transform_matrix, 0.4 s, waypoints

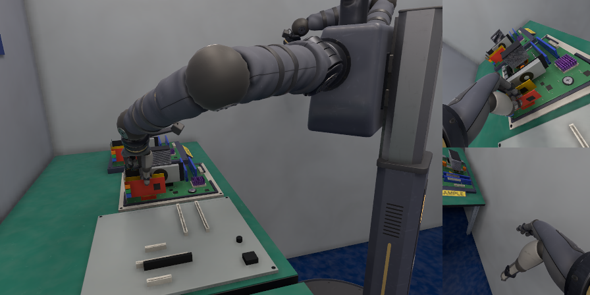R 461 -353 293, 0 0 -100, 100 0 0, 96, tips 15 -12 123, 21 106 124, 4 106 125, -13 107 122, -28 104 102. L 456 415 62, 6 -6 -100, -81 58 -9, 0, tips 15 -41 124, 23 -52 126, 6 -53 125, -10 -43 56, -22 -42 51. Base. Camera -202 921 388, 59 -76 -29, -80 -60 -3
right matrix: 0.000 1.000 0.000 0.461 1.000 0.000 0.000 -0.353 0.000 0.000 -1.000 0.293; gripper: 0.096; thumb: 0.015 -0.012 0.123; index: 0.021 0.106 0.124; middle: 0.004 0.106 0.125; ring: -0.013 0.107 0.122; little: -0.028 0.104 0.102
left matrix: -0.587 -0.807 0.064 0.456 -0.810 0.583 -0.064 0.415 0.014 -0.089 -0.996 0.062; gripper: 0.000; thumb: 0.015 -0.041 0.124; index: 0.023 -0.052 0.126; middle: 0.006 -0.053 0.125; ring: -0.010 -0.043 0.056; little: -0.022 -0.042 0.051
base: 0.000 0.000 0.000

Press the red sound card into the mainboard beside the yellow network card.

left matrix: -0.587 -0.807 0.064 0.457 -0.810 0.584 -0.063 0.415 0.014 -0.089 -0.996 0.048; thumb: 0.020 -0.072 0.108; index: 0.018 -0.033 0.117; middle: 0.005 -0.037 0.116; ring: -0.010 -0.042 0.056; little: -0.021 -0.042 0.051
